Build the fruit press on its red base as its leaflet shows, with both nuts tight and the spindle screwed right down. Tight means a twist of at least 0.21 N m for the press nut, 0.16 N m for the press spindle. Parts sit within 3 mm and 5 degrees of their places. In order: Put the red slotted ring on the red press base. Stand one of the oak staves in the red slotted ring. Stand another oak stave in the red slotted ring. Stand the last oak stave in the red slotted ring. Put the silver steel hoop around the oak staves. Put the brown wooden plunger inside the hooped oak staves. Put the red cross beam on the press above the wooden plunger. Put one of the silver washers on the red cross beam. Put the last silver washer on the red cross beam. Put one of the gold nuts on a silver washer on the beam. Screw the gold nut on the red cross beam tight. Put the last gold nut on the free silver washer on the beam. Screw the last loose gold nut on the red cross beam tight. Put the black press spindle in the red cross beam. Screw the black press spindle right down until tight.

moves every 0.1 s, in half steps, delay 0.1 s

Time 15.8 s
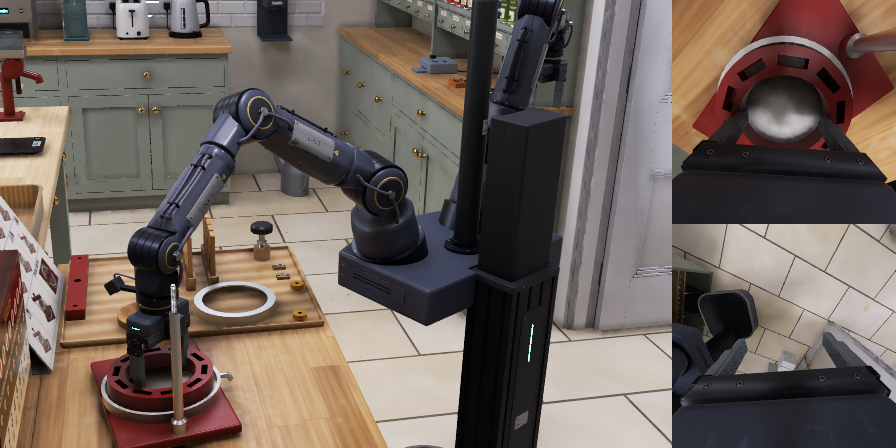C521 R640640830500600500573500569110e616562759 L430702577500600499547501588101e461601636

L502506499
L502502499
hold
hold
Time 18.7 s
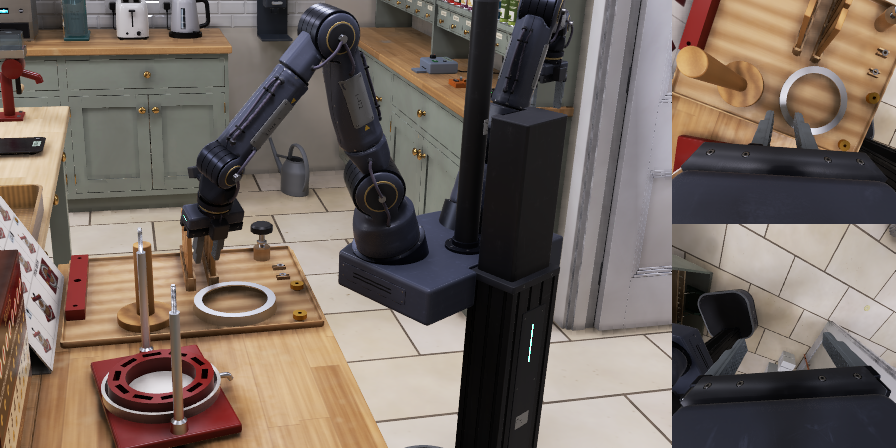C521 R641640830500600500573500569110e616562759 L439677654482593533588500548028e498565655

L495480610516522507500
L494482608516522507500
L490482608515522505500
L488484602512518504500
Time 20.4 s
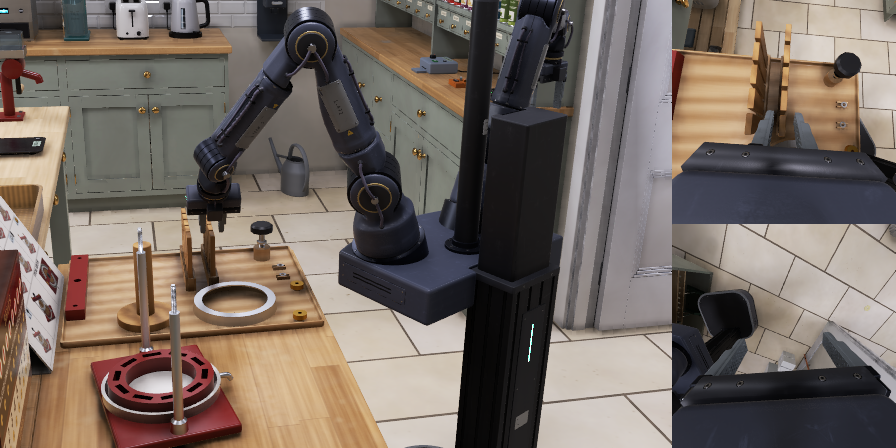C521 R641640830500600500573500569110e616562759 L435681696488584553597500523028e488569657

L501526497
L501514497
hold
hold
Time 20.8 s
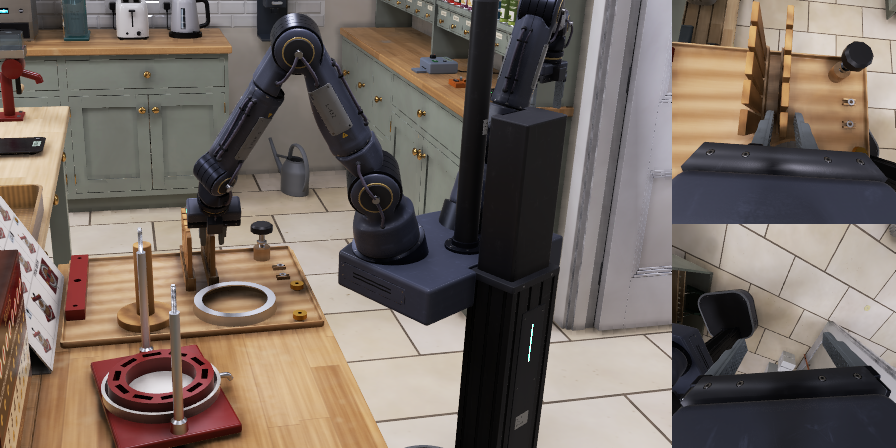C521 R641640830500600500573500569110e616562759 L435687696488584553597500523028e483571657

L502498499500500500472
hold
hold
hold
hold
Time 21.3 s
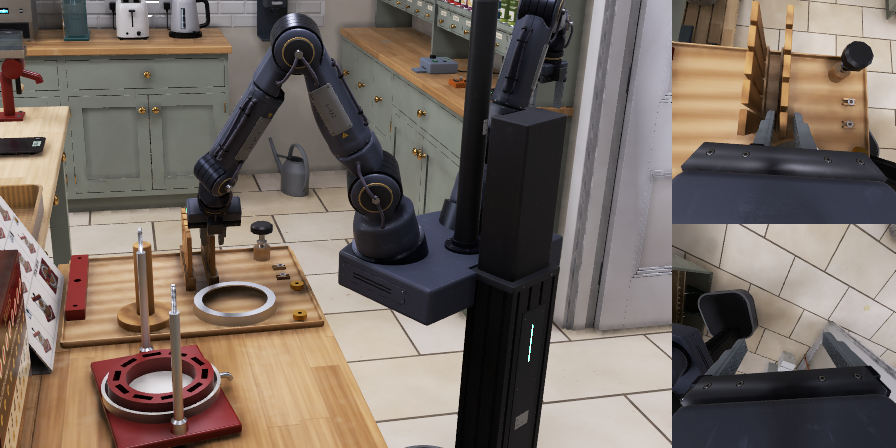C521 R641640830500600500573500569110e616562759 L436687696488584553597500523018e483571657

hold
hold
hold
L500472500
L500442496500498500500
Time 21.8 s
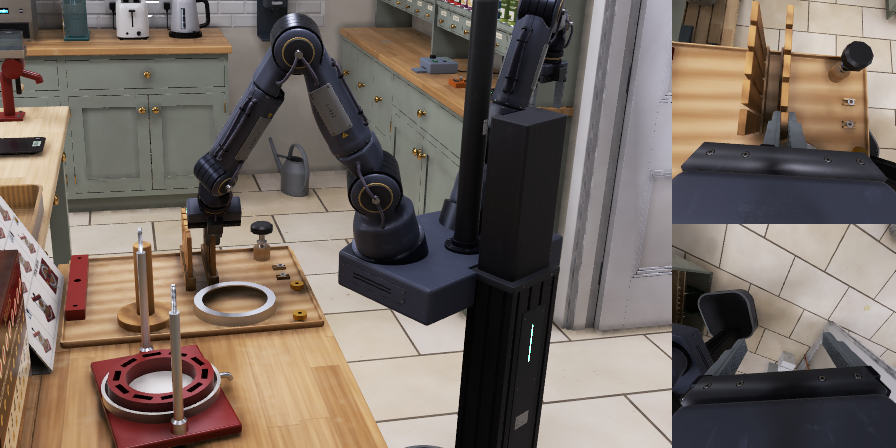C521 R641640830500600500573500569110e616562759 L436687696488584553597500523009e483571657

L499418481500494500500
L495414461500488500500
L486438428500478500500
L482474402500470500500
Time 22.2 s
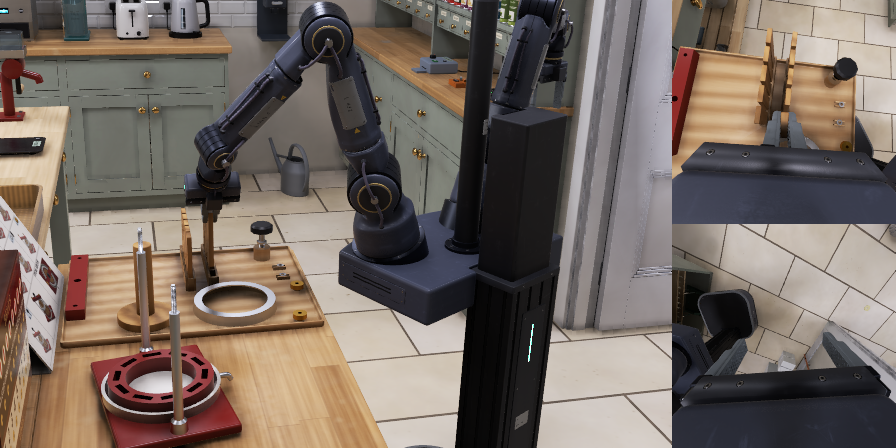C521 R641640830500600500573500569110e616562759 L434670691484584552596501529009e496565656

L480494387502464499500
L480498383500460500500
L484500386500458500500
L487500382500456500500
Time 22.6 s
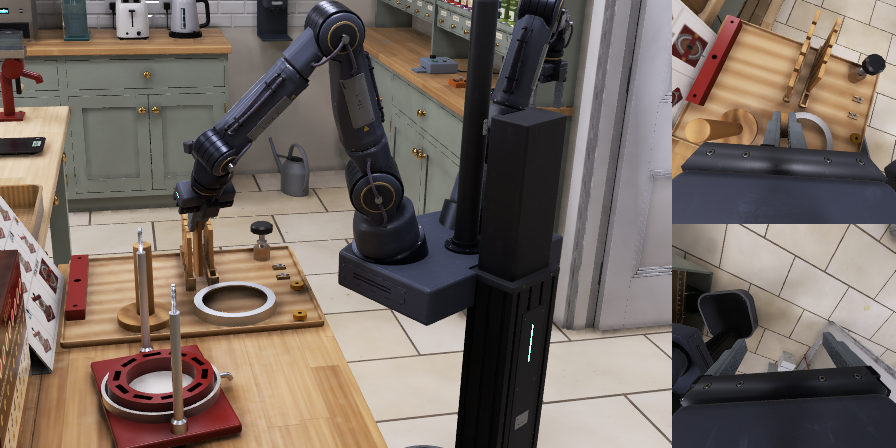C521 R641640830500600500573500569110e616562759 L430669667471584546585500553009e500564656

L489500383500454500500
L490498381498452501500
L494500384499452498500
L496500383500450500500
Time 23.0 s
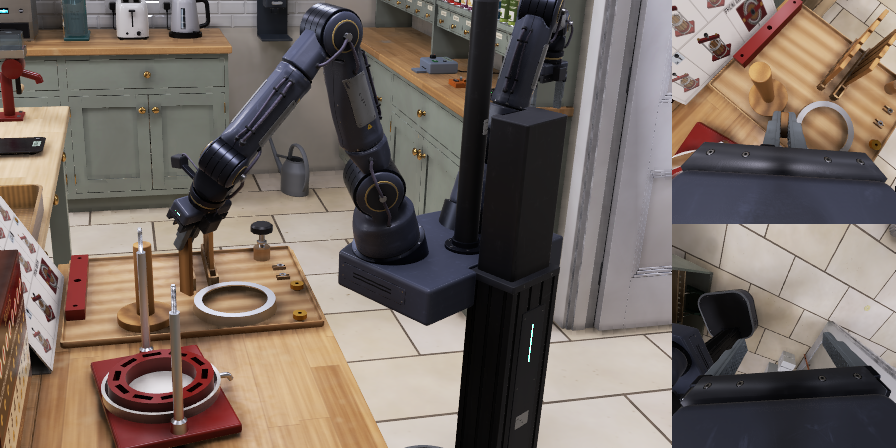C521 R641640830500600500573500569110e616562759 L428669643457584534562500578009e499565656

L498500384500450500500
L501498381498450501500
L505498379498450501500
L507500380500450500500
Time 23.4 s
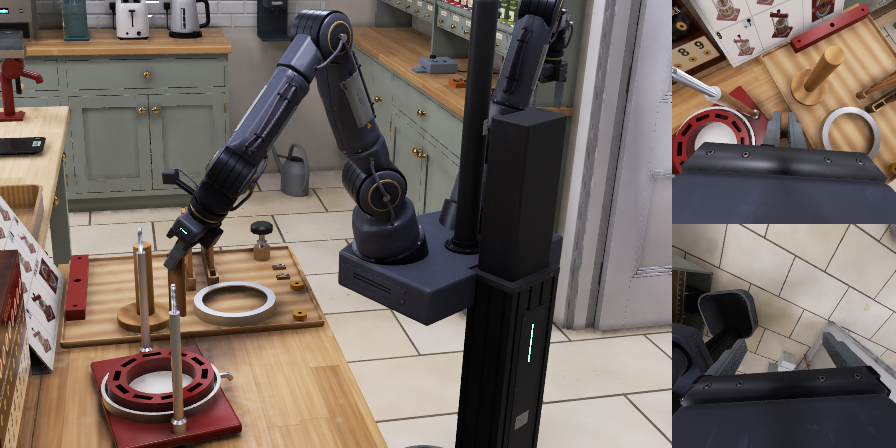C521 R641640830500600500573500569110e616562759 L427669618448584517530500595009e494567654

L508498382500452500500
L512498381500454500500
L515498384498456501500
L518500385498458501500
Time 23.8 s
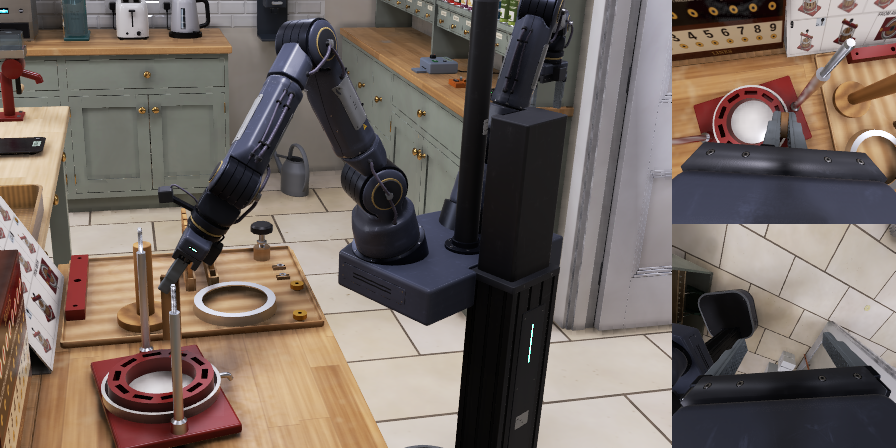C521 R641640830500600500573500569110e616562759 L430669590446584497493499600009e486572649

L519500382500460500500
L522500385500464500500
L520502397497468499500
L520506412497474499500
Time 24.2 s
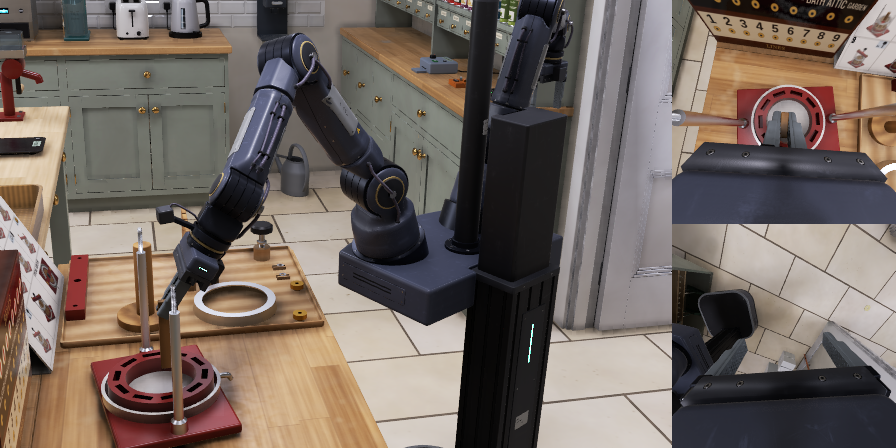C521 R641640830500600500573500569110e616563759 L433669569448584484469499595009e480577644

L513518441500484500500
L508528471
L503520490498498501500
L502506499
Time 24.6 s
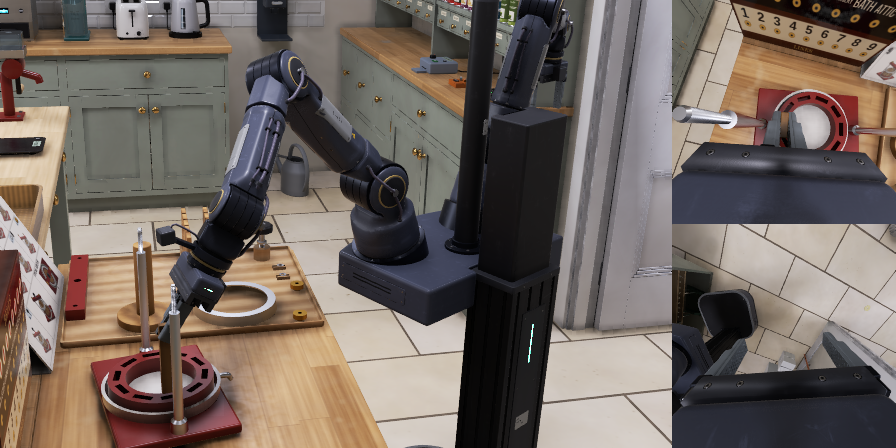C521 R641640830500600500573500569110e616562759 L436673558451584479460500592009e476584638

hold
hold
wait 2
L498500501
hold
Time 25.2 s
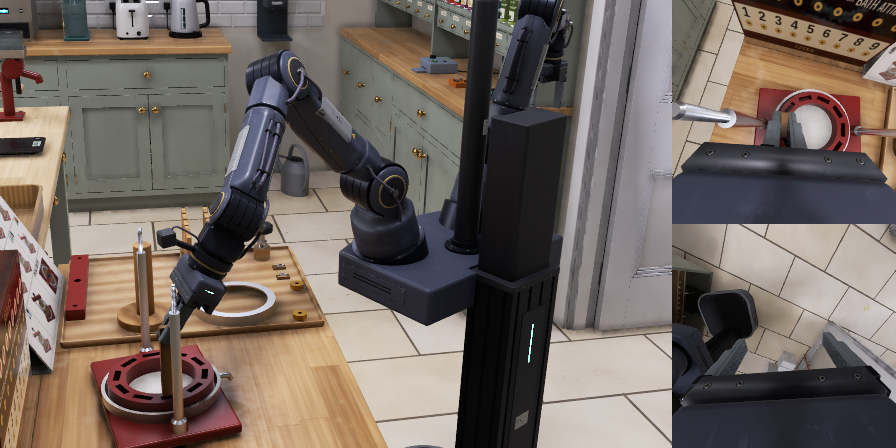C521 R641640830500600500573500569110e616562759 L435673558451584478460500592009e475584638

hold
L501498502
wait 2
L500502500
L501506502
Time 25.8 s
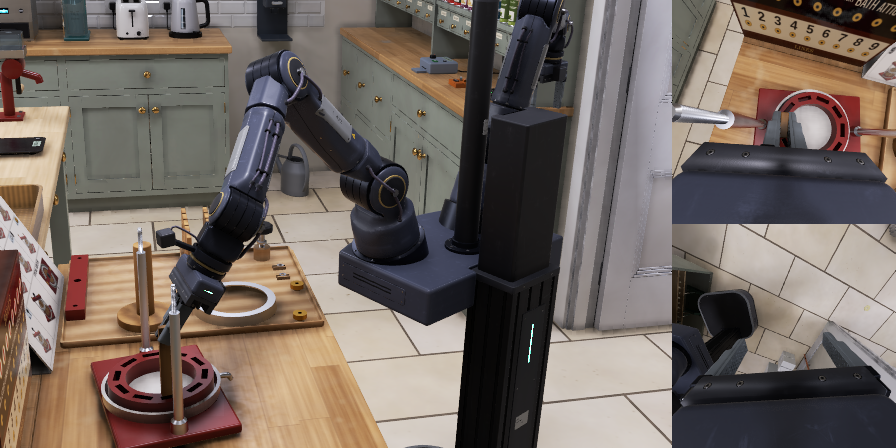C521 R641640830500600500573500569110e616562759 L435674558451584478460500592009e475584638

L501510502
L501510502
L501510502
L501510502
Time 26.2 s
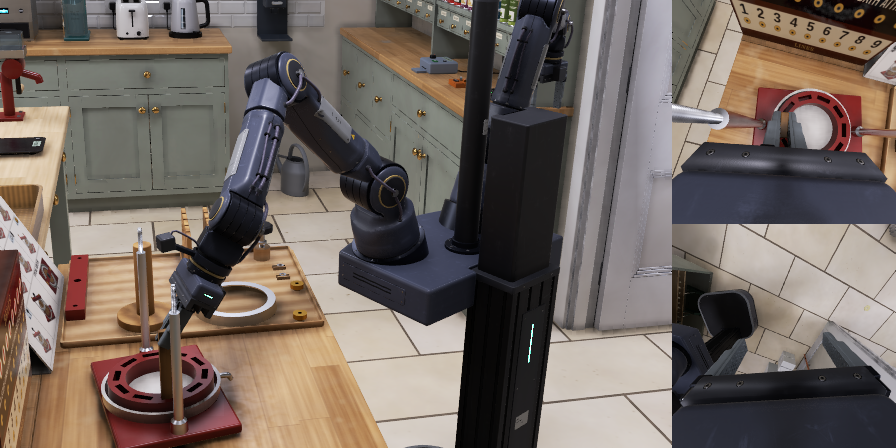C521 R641640830500600500573500569110e616562759 L435676559450584478460500592009e475585637

L501512502
L502512499
L502510499
L500510500
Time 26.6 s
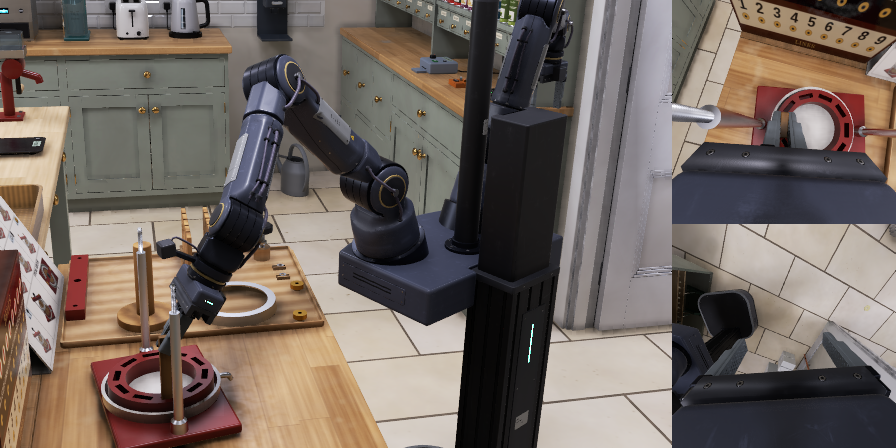C521 R641640830500600500573500569110e616562759 L435678559451584478460500592009e474586636

L501510502
L501510502
L503510501
L502508499
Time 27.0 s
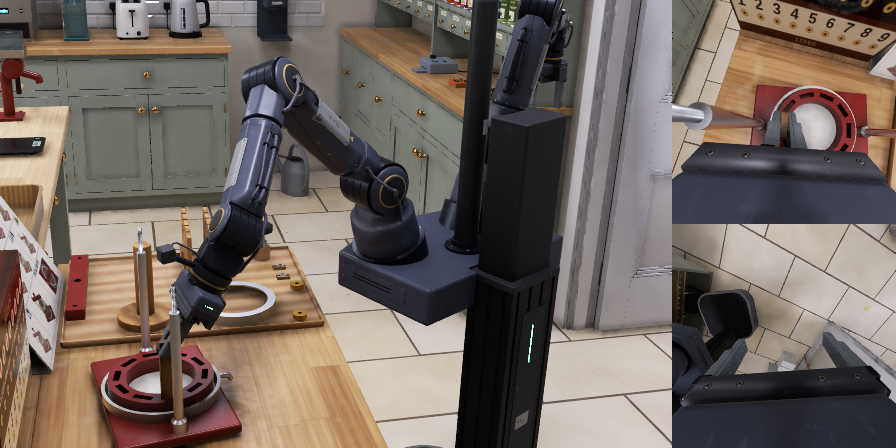C521 R641640830500600500573500569110e616562759 L435681559451584478460500592009e474587636

hold
hold
L500502500500500500515
hold
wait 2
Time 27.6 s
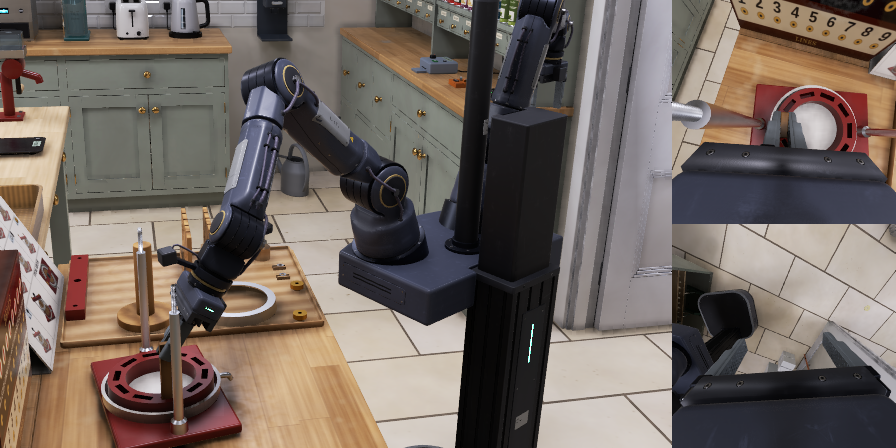C521 R641640830500600500573500569110e616562759 L435681559450584478460500592009e474588635

hold
hold
L501496502
L501476502
L501450502
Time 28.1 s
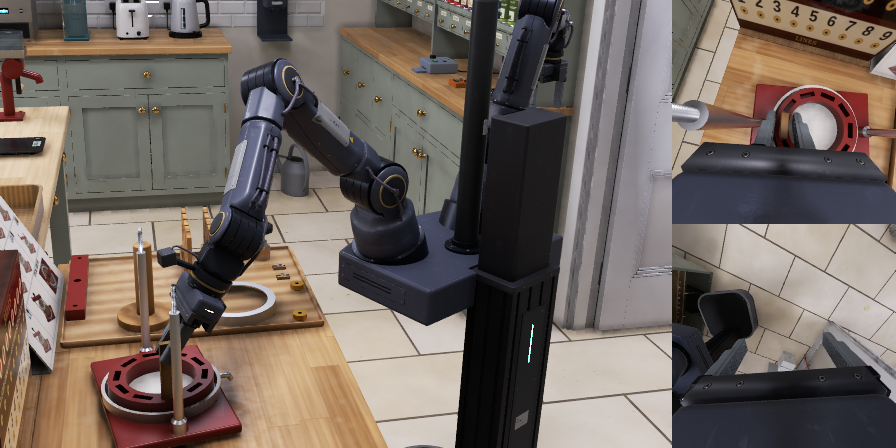C521 R641640830500600500573500569110e616563759 L435681559450584478460500592024e474588635

L500424515500496500500
L497416536500490500500
L494438565500484500500
L490472593500478500500
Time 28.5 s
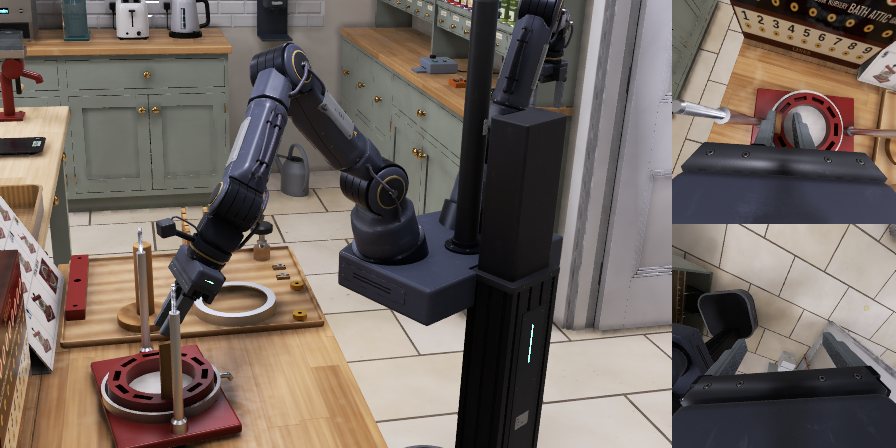C521 R641640830500600500573500569110e616562759 L435668562451584477457500590024e478580642

L488498604500472500500
L488504604502470499500
L492504585502474499500
L493502568500480500500
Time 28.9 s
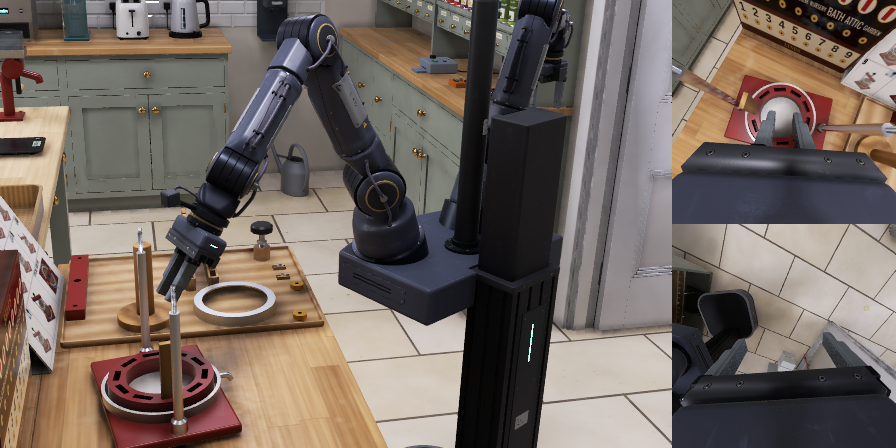C521 R641640830500600500573500569110e616562759 L433665584457584467439500579024e492567656

L495502552500482500500
L494502550500482500500
L495502547502484499504
L495502547502484499500
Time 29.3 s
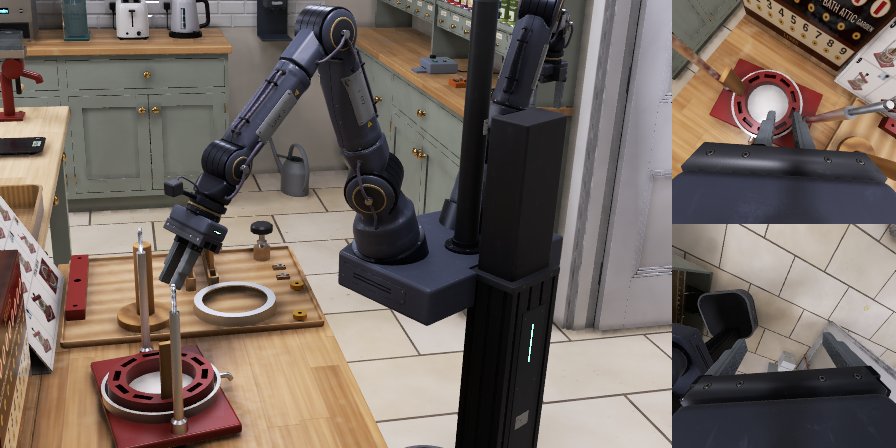C521 R641640830500600500573500569110e616562759 L432666594461584462430500572024e497565657

L497504546500484500500
L496502543500484500500
L497502545500482500500
L494502561500476500500
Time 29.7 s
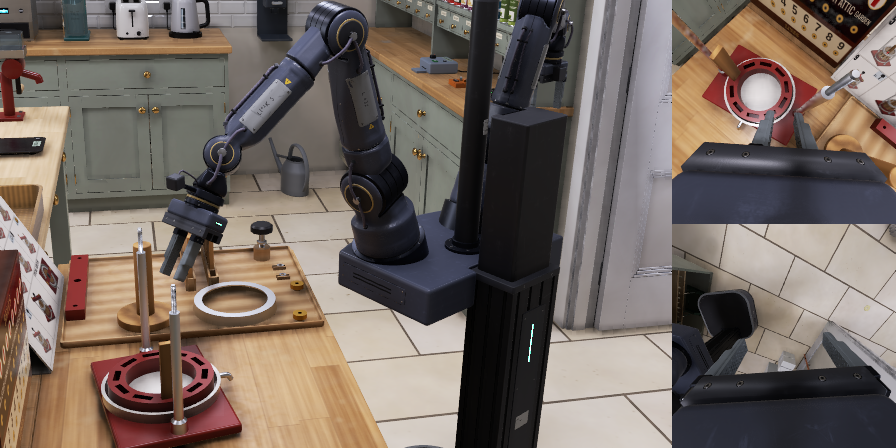C521 R641640830500600500573500569110e616562759 L431666604466584459423500564028e502564656

L492504585500468500500
L490504603498462501500
L490504608498458501500
L491506605500460500500e454504562
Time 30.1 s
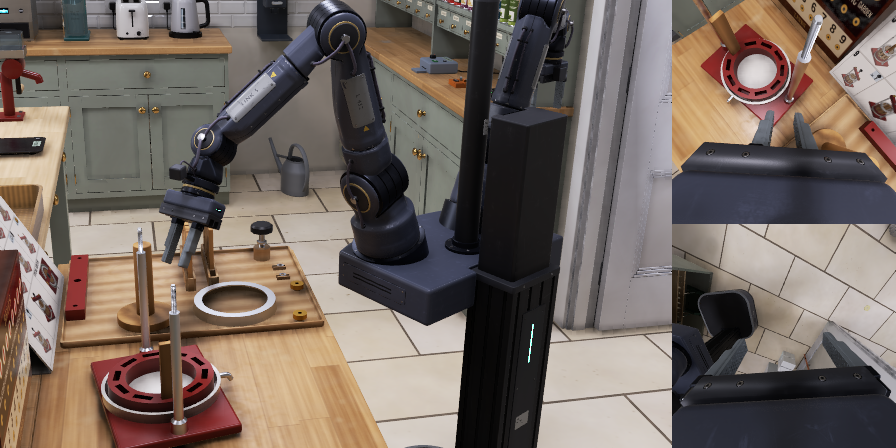C521 R641640830500600500573500569110e616562759 L429667621475584452411500546028e500564657

L492506607502460499500e451506576
L491504611500462500500
L494506606500462500500
L492506607502464499500
